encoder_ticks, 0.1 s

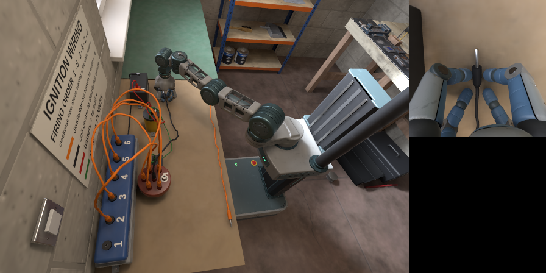R joints -8 55 88 2 -18 90 -173, 616 -358 837, 0 0 -100, -81 59 0, 33, tips 0 -26 157, 26 0 157, 0 26 157, -26 0 157. Torso joints 579. Base. Camera 638 479 1715, -20 -53 -83, -98 15 14
1955,2672,3049,2074,1846,3068,85,33,0,-26,157,26,0,157,0,26,157,-26,0,157,579,0,0,2048

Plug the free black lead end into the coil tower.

1957,2670,3053,2069,1846,3070,85,25,0,-22,157,22,0,157,0,22,157,-23,0,157,579,0,0,2048
